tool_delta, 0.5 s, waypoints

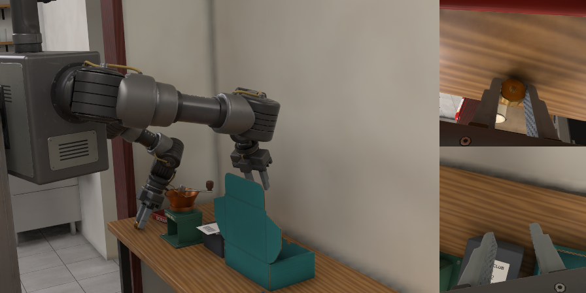R 99 467 1686, 24 91 35, 82 0 -58, 40. L -298 644 1885, -42 88 -22, 47 1 -88, 27. Base. Camera 664, -1 20 98, 100 4 0

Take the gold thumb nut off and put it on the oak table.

R500500500 L495497487500522500473 B500500500
